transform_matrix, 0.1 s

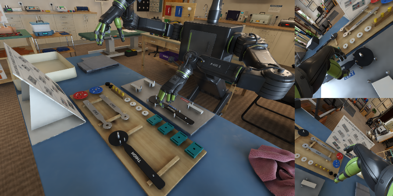R 564 -173 287, 0 0 -100, 100 0 0, 96, tips 15 -12 123, 23 106 124, 6 106 125, -10 40 66, -21 39 60. L 455 97 49, 4 -1 -100, -100 3 -4, 38, tips 14 -20 124, 23 -73 125, 6 -73 125, -10 -40 65, -21 -38 58. Base. Camera 905 456 440, -57 -62 -55, -76 65 4
right matrix: 0.000 1.000 -0.002 0.564 1.000 0.000 0.000 -0.173 0.000 -0.002 -1.000 0.287; gripper: 0.096; thumb: 0.015 -0.012 0.123; index: 0.023 0.106 0.124; middle: 0.006 0.106 0.125; ring: -0.010 0.040 0.066; little: -0.021 0.039 0.060
left matrix: -0.027 -0.999 0.042 0.455 -1.000 0.027 -0.012 0.097 0.010 -0.042 -0.999 0.049; gripper: 0.038; thumb: 0.014 -0.020 0.124; index: 0.023 -0.073 0.125; middle: 0.006 -0.073 0.125; ring: -0.010 -0.040 0.065; little: -0.021 -0.038 0.058
base: 0.000 0.000 0.000

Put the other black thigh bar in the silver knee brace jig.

right matrix: 0.000 1.000 -0.001 0.564 1.000 0.000 -0.001 -0.174 -0.001 -0.001 -1.000 0.287; middle: 0.005 0.106 0.125; ring: -0.010 0.041 0.066; little: -0.020 0.038 0.060
left matrix: -0.027 -0.999 0.041 0.480 -1.000 0.027 -0.011 0.105 0.010 -0.042 -0.999 0.072; thumb: 0.015 -0.020 0.124; ring: -0.010 -0.040 0.066; little: -0.021 -0.038 0.059
